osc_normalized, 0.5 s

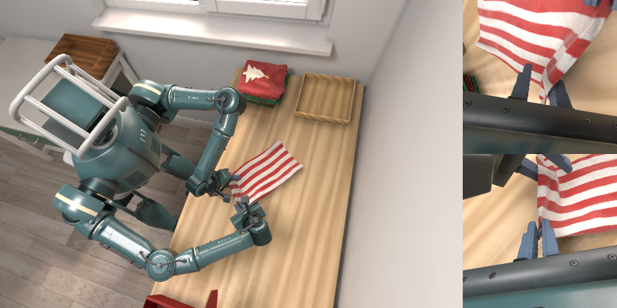R 453 23 63, -60 37 -71, 53 85 -1, 8. L 392 113 46, 33 53 -78, -42 -66 -62, 26. Base. Camera 661 -157 1045, -30 33 -89, 90 42 -14

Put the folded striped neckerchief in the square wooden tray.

[0.000, 0.000, 0.000, 0.000, 0.000, 0.000, 0.90, -0.026, -0.043, -0.042, 0.000, 0.000, 0.000, 0.86, 0.000, 0.000, 0.000]
